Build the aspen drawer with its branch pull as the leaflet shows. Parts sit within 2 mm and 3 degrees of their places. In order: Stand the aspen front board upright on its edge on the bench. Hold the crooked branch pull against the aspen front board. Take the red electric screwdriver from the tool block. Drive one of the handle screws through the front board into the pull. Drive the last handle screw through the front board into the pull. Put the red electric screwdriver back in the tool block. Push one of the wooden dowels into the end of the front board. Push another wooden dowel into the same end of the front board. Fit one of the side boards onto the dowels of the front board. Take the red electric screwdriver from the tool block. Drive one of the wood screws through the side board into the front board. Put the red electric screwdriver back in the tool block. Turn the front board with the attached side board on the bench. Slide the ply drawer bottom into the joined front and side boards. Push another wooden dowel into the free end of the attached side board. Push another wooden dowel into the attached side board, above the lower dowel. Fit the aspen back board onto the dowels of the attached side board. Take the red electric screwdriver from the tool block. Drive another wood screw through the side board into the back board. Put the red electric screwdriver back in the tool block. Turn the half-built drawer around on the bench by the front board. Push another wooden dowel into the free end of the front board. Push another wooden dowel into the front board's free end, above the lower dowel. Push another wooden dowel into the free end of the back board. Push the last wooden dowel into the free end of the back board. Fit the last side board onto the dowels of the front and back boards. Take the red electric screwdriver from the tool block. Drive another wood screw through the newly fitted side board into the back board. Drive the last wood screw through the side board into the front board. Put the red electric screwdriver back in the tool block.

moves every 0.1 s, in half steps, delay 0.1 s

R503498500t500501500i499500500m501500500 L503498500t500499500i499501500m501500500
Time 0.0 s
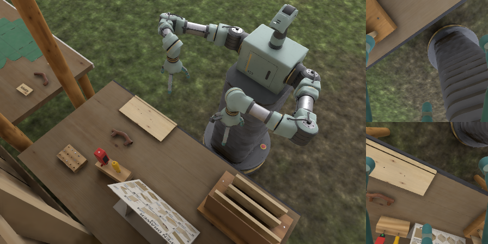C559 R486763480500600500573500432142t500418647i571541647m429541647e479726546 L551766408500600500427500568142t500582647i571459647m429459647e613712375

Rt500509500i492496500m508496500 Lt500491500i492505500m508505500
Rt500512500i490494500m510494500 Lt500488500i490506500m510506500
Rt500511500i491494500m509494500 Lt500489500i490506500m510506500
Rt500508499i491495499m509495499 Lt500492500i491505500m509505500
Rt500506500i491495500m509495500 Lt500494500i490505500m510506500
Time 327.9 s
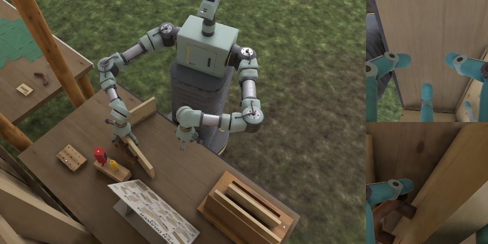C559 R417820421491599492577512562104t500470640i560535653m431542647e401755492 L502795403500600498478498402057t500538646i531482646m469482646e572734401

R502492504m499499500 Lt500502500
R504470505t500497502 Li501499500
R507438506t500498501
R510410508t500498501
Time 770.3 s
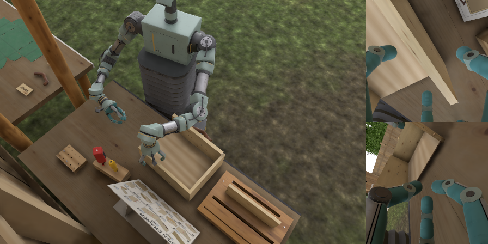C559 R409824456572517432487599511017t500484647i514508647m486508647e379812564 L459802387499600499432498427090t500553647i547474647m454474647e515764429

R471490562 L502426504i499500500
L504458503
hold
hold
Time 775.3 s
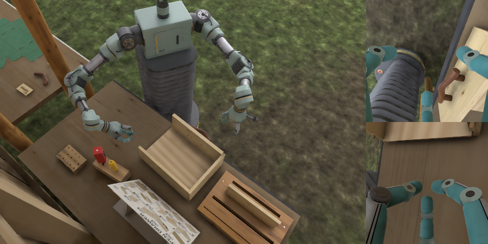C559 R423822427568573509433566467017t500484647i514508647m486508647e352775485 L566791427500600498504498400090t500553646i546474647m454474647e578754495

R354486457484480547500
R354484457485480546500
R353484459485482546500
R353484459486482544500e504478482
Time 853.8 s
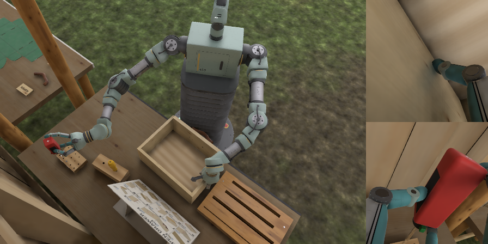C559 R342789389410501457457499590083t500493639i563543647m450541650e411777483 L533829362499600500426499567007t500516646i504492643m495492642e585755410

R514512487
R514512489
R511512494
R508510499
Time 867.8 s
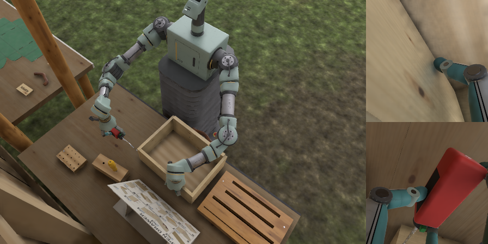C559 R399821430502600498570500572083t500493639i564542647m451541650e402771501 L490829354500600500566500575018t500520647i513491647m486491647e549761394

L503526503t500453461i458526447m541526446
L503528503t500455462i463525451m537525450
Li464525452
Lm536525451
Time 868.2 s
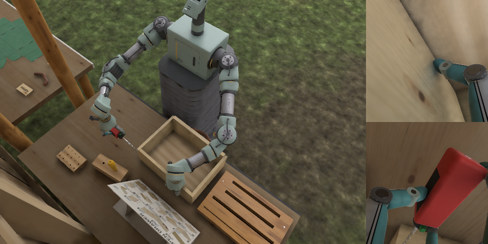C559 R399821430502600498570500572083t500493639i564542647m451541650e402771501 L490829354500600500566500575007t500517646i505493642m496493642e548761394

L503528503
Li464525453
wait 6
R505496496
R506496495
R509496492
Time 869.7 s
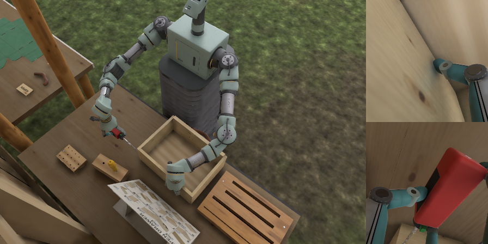C559 R401820429502600498570500572083t500493639i564542647m451541650e403770500 L490829354500600500566500575007t500517646i505493642m496493642e548761394

hold
hold
hold
R502496499
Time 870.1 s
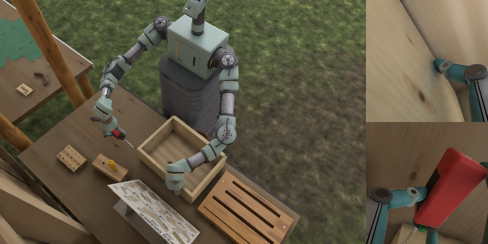C559 R401821429501600498570501571083t500493639i564542647m451541650e404770499 L490829354500600500566500575007t500517646i505493642m496493642e548761394

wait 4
R502498496 L504528502
hold
hold
R502498496
hold
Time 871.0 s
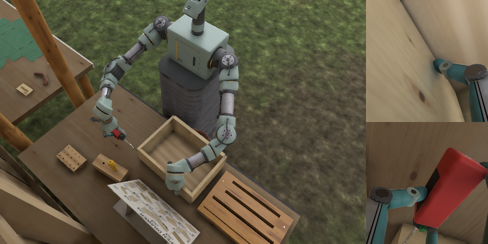C559 R401821428501600498570501571083t500493639i564542647m451541650e404770498 L490829354500600500566500575007t500517646i505493642m496493642e548761394

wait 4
R503496500
hold
R504496499
R505496496
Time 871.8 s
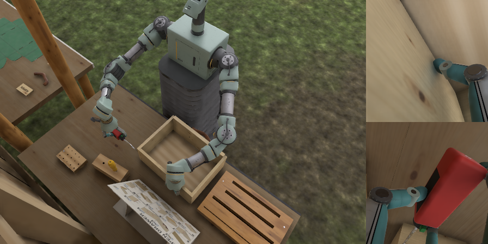C559 R402821428501600498570501571083t500493639i564542647m451541650e404770498 L490829354500600500566500575007t500517646i505493642m496493642e547761394

R506496495
R508496494
R508496494
R509498492
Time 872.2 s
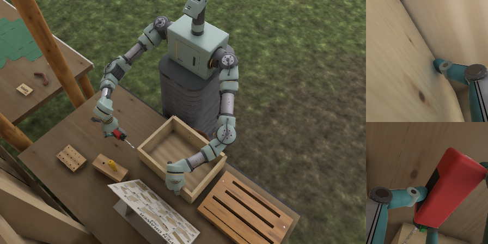C559 R402821428501600498570501571083t500493639i564542647m451541650e404770498 L490829354500600500566500575007t500517646i505493642m496493642e547761394

R509498492
R511498491
R512498490
R511496491
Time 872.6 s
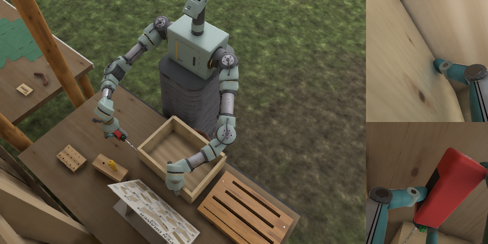C559 R404821427501600498570501571083t500493639i564542647m451541650e405770497 L490829354500600500566500575007t500517646i505493642m496493642e547761394

R509496492
R508496494
hold
hold
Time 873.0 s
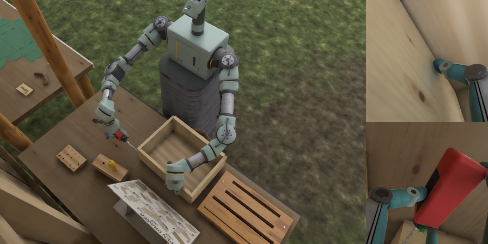C559 R405821426501600498570501571083t500493639i564542647m451541650e406770496 L490829354500600500566500575007t500517646i505493642m496493642e547761394

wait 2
R503498497
R506498495
R510498490
R513498487
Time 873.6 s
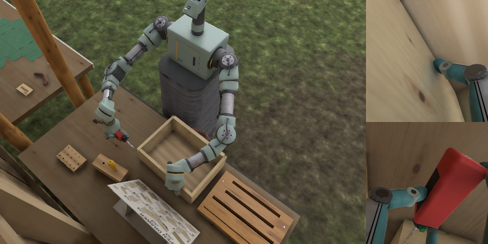C559 R405821425501600498570501571083t500493639i564542647m451541650e406770496 L490829354500600500566500575007t500517646i505493642m496493642e547761394

R516496485
R517496486
R520496486
R521496485
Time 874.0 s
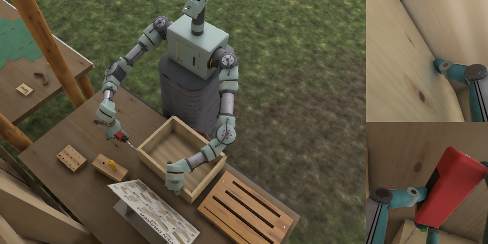C559 R406821424500600499570501571082t500493639i564541647m452542650e407770494 L490829354500600500566500575007t500517646i505493642m496493642e547761394

R521496485
R523496484
R526496484
hold
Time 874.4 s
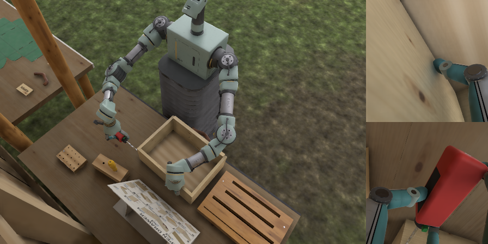C559 R406821424500600499571501571081t500493639i563541647m453543650e407770494 L490829354500600500566500575007t500517646i505493642m496493642e548761394

R526496484
R527496486
R527496486
R527496486
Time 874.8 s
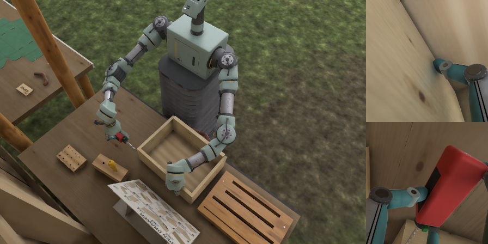C559 R406821423500600499571501571081t500493639i563541647m453543650e408770493 L490829354500600500566500575007t500517646i505493642m496493642e548761394

R529496484
hold
hold
R527498486
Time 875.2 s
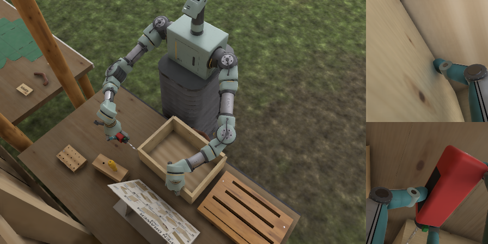C559 R407821423500600498571501571080t500494639i563541647m454543650e408769493 L490829354500600500566500575007t500517646i505493642m496493642e548761394

R527498486
R527498486
R527496486
R527496486
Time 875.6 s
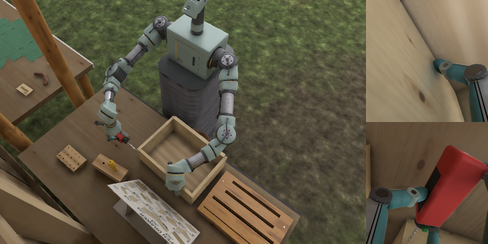C559 R407821423499600498571502571080t500494638i563541647m454543650e408770493 L490829354500600500566500575007t500517646i505493642m496493642e548761394

R527496486
R527496486
R527496486
R527498486
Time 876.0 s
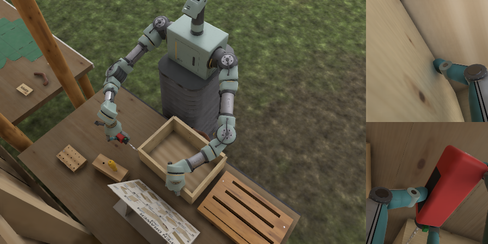C559 R407821422499600498571502571080t500494638i563541647m454543650e409769492 L490829354500600500566500575007t500517646i505493642m496493642e548761394

R527498486
hold
R527496486
hold
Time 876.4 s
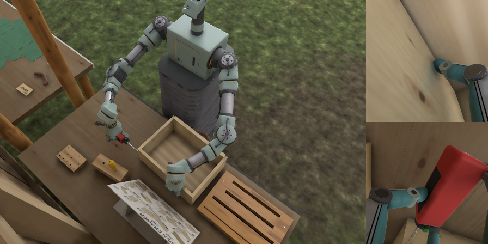C559 R408821422499600498571502571080t500494638i563541647m454543650e409769492 L490829354500600500566500575007t500517646i505493642m496493642e548761394

R527496486
hold
R528498487
R528498487
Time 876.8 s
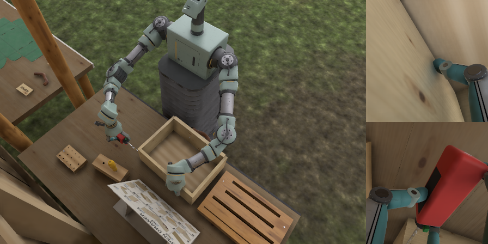C559 R408821422499600498571502571080t500494638i563541647m454543650e409769492 L490829354500600500566500575007t500517646i505493642m496493642e548761394

R528498487
hold
R529496484
hold
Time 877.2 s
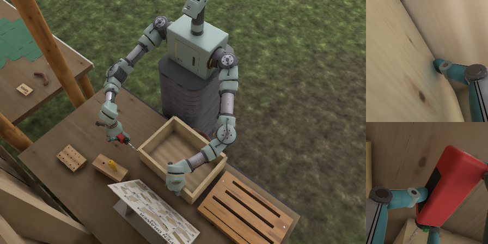C559 R408821421499600498571502571080t500494638i563541647m454544650e409769492 L490829354500600500566500575007t500517646i505493642m496493642e548761394

hold
hold
R530498486
hold
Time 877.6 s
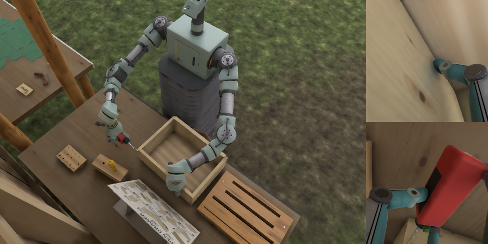C559 R408821421499600498571502571080t500494638i563541647m454544650e409769492 L490829354500600500566500575007t500517646i505493642m496493642e548761394

hold
hold
R530498486
hold
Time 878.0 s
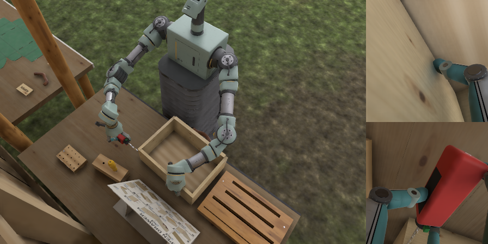C559 R408821421499600498571502571080t500494638i563541647m454544650e409769491 L490829354500600500566500575007t500517646i505493642m496493642e548761394

hold
hold
hold
R529496484
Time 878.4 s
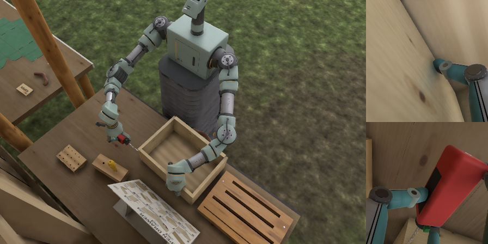C559 R409821421499600498571502571080t500494637i563541647m454544650e410769491 L490829353500600500566500575007t500517646i505493642m496493642e548761394

hold
hold
hold
R528498487
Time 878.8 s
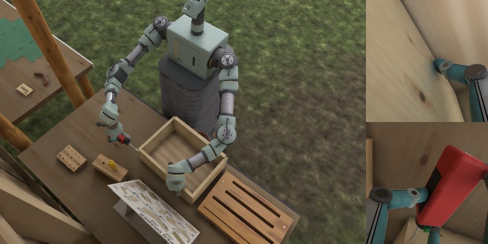C559 R409821420499600498571502571080t500495637i563541647m454544650e410769491 L491829353500600500566500575007t500517646i505493642m496493642e548761394

R528498487
R530498486
hold
hold
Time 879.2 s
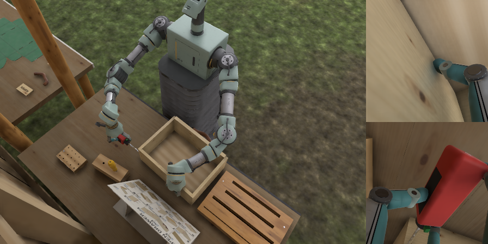C559 R409821420499600498571502571080t500495637i563541647m454544650e410769491 L491829353500600500566500575007t500517646i505493642m496493642e548761394

hold
hold
hold
hold
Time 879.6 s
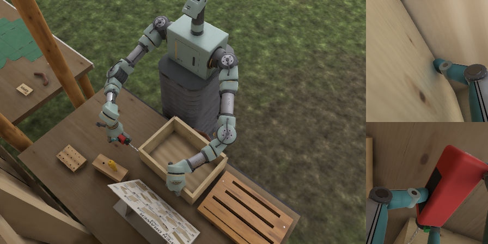C559 R409821420499600498571502571080t500495637i563541647m454544650e410769491 L491829353500600500566500575007t500517646i505493642m496493642e548761394

R528496487
R530496486
hold
hold
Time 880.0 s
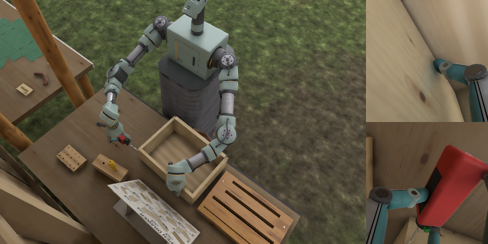C559 R409821420499600498571502571080t500495637i563541647m455544650e410769491 L491829353500600500566500575007t500517646i505493642m496493642e548761394

R528498487
hold
R528498487
hold
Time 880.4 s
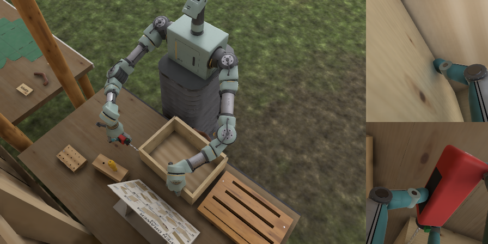C559 R410820420499600498571502571080t500495637i563541647m455545650e410769491 L491829353500600500566500575007t500517646i505493642m496493642e548761394

R527498486
hold
hold
hold
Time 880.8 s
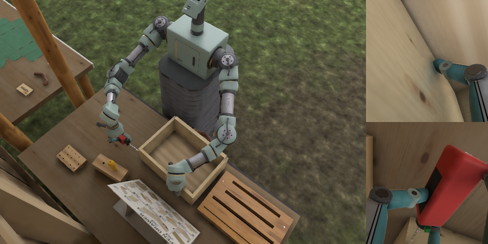C559 R410821420499600498571502571080t500495637i563541647m455545650e410769490 L491829353500600500566500575007t500517646i505493642m496493642e548761394

hold
hold
R528498487
hold
